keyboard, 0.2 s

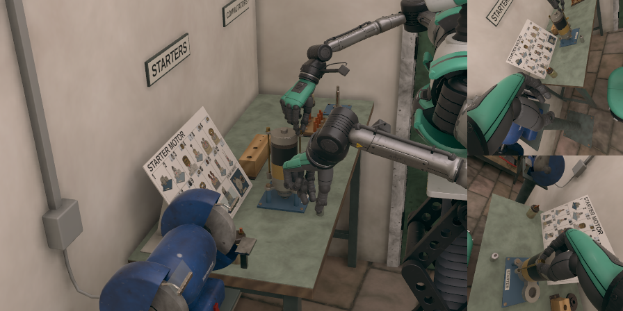R 152 715 1629, 0 100 0, -72 0 -69, 0, tips 15 36 125, 16 57 126, 7 45 63, -10 41 57, -22 41 52. L 124 613 1045, 0 100 1, 38 1 -92, 24, tips 15 -27 124, 23 -67 125, 6 -66 125, -10 -41 66, -21 -39 60. Base. Camera 956, -2 44 90, 100 5 0

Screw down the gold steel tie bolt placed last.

R> e8 ring 0 1 -1 little 0 1 -1
